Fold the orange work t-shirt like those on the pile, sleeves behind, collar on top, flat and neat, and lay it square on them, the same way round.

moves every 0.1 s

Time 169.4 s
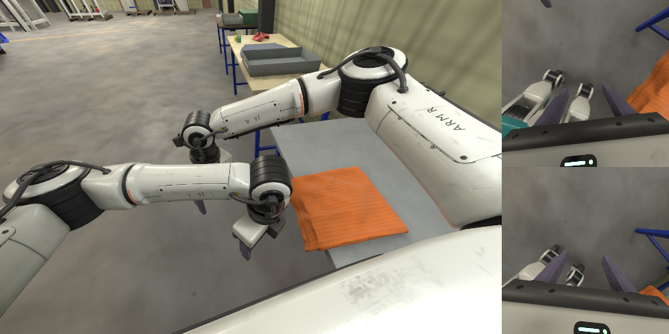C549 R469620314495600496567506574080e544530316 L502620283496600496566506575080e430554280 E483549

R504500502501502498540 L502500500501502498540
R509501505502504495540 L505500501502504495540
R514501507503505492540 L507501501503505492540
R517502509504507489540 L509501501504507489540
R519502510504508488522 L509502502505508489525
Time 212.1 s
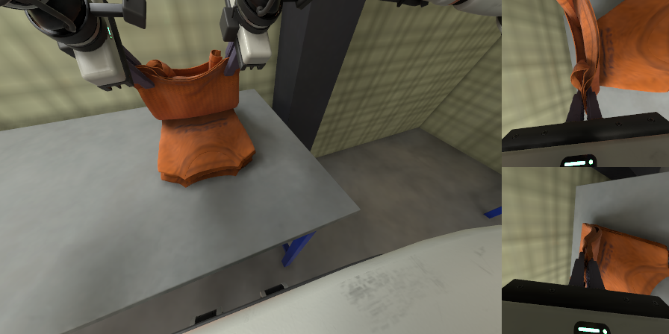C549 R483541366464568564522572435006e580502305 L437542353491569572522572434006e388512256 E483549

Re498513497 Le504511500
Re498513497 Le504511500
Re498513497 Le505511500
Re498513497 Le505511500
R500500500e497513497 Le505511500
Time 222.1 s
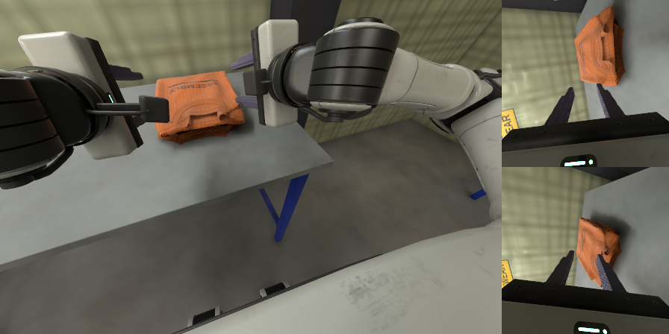C549 R491541343457537582512593465054e589536310 L444541331483537591512593465054e383513250 E483549

R500482500e500483500 L500483500e500483500
R500482500e500482500 L500482500e500482500
R500481500e500482500 L500482500e500481500
R500481500e500481500 L500482500e500481500
R500482500e500481500 L500482500e500482500
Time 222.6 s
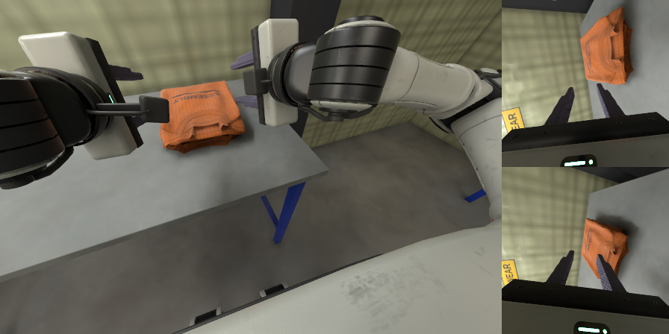C549 R491541343457537582512593465054e589537310 L444541331483537591512593465054e383514250 E483549

R500482500e500482500 L500481500e500482500
R500482500e500482500 L500482500e500482500
R500483500e500483500 L500484500e500483500
R500483500e500484500 L500484500e500484500
R500485500e500484500 L500484500e500484500
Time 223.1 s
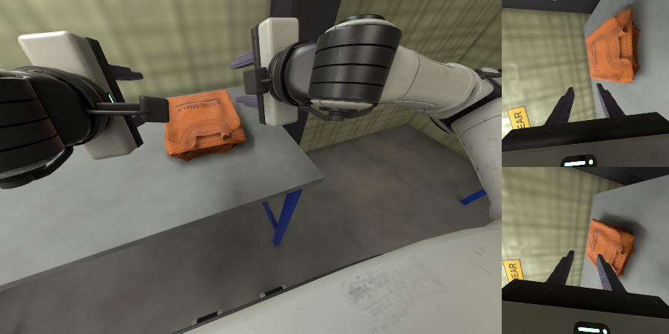C549 R491540343457537582512593465054e589536310 L444541331483537591512593465054e383513250 E483549

R500484500e500484500 L500483500e500483500
R500483500e500483500 L500483500e500483500
R500484500e500483500 L500483500e500483500
R500483500e500483500 L500483500e500483500
R500483500e500483500 L500484500e500484501
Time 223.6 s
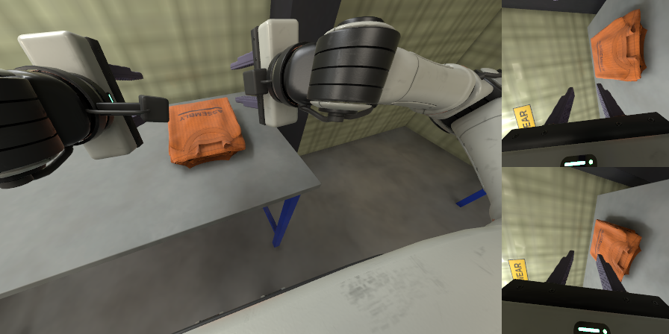C549 R491541343457537582512593465054e589536310 L444541331483537591512593465054e383513250 E483549

R500482500e500482500 L500483500e500482501
R500480500e500480500 L500480500e500480500
R500480500e500480500 L500479500e500480500
R500481500e500480500 L500480500e500480500
R500483500e501481500 L500484500e500481500
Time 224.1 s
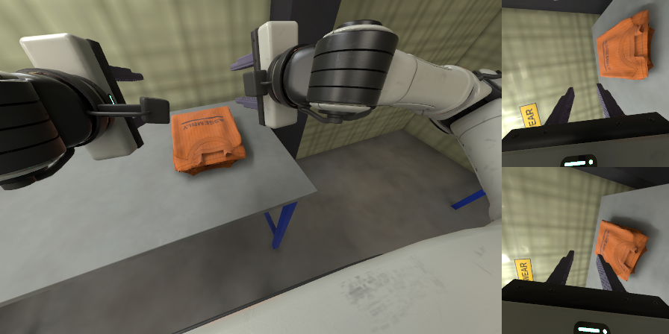C549 R491541343457537582512593465054e589537310 L444541331483537591512593465054e383514250 E483549

R500487500e501484500 L500487500e500484501
R500491500e501489500 L500491500e500489501
L500496500
hold
hold
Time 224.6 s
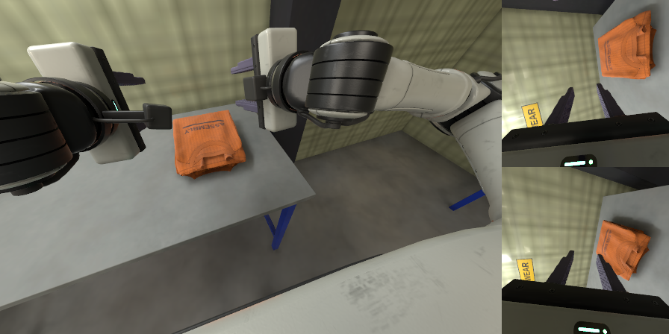C549 R491543343457537582512593465054e589536310 L444543331483537591512593465054e383513251 E483549

hold
hold
R501496501500500500540 L497497499500500500540
R503493501500500500540 L494495498500500500540
R504490501500500500540 L491492497500500500540
R505488501500500500540 L489491496500500500540
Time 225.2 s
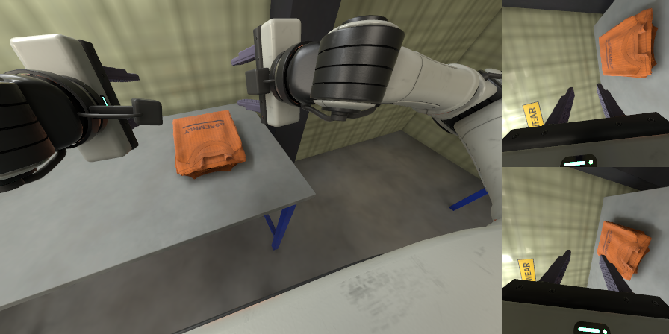C549 R492540344457537582512593464079e590535310 L442541330483537591512593465054e381513248 E483549

R505486502500500500540 L488491495500500500540
R505487502500500500534 L488491495500500500540
R504490502 L490492497500500500534
R503492501 L493495498
L496498499
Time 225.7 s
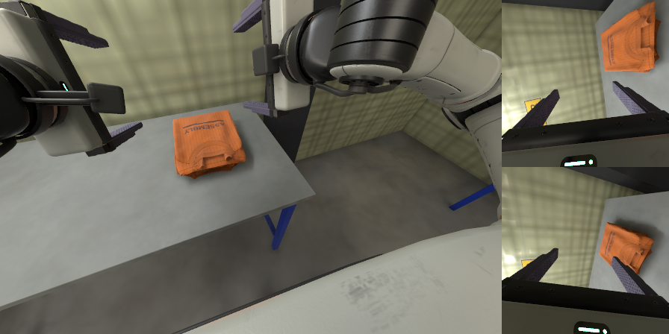C549 R494534345457537582512593465128e592533309 L436536328483537591512593465128e376513241 E483549

hold
hold
hold
R500500500
hold
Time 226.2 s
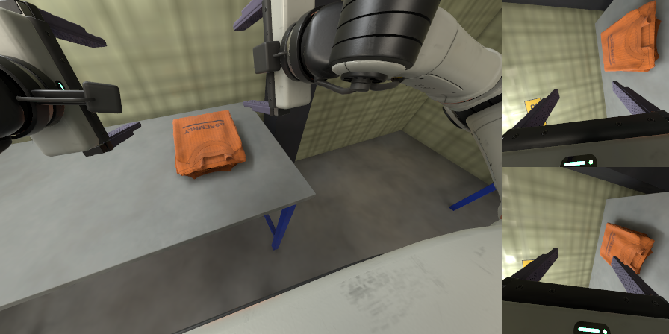C549 R494534345457537582512593465128e592533309 L436536328483537591512593465128e376513241 E483549

hold
hold
hold
